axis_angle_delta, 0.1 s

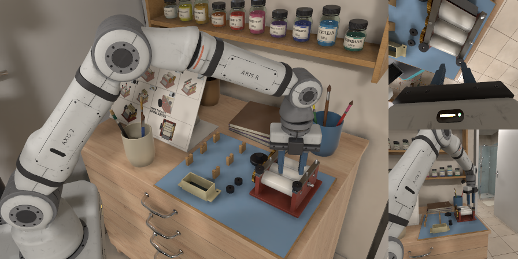R 662 -66 158, 0 0 -100, 90 -44 1, 37. Camera 295 -613 722, 19 80 -57, 96 -27 -7

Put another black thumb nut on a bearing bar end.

position: -1.9 1.8 0.9; rotation: 0.00 0.01 1.00 18.7
